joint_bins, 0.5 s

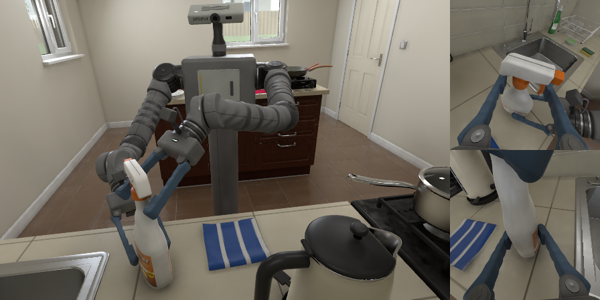R joints 48 16 -27 70 -143 60 -39, 806 -103 52, 69 54 -48, 62 -79 0, 58. L joints 76 3 -57 58 -146 58 -5, 816 -100 195, 69 -51 -52, -60 -80 1, 84. Camera 1229 112 496, -90 -8 -42, -7 100 -3

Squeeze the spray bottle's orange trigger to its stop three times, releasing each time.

128 128 128 128 128 128 128 100 128 128 128 128 128 128 128 90
